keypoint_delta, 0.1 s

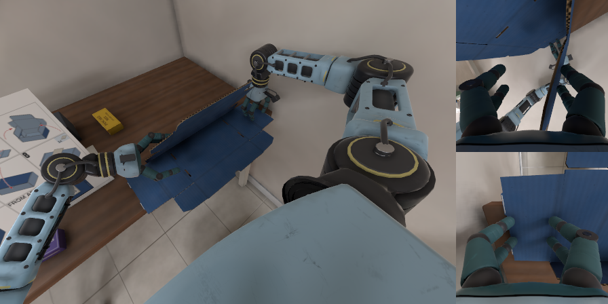R 113 496 549, 0 100 0, -73 0 -68, 50, tips 19 -34 131, 19 33 131, -19 33 131, -19 -33 131. L -165 409 272, 83 37 42, -24 -44 86, 82, tips 19 50 131, 19 -47 131, -19 -47 131, -19 51 131. Base. Head -39 55. Camera 1293, 0 82 57, 100 0 0

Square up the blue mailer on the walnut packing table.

R500513500498500497505500504t500503500i500499500m500499501r500501500 L519500501521562454432575447t500500500i500499500m500499500r500500500 B500500500
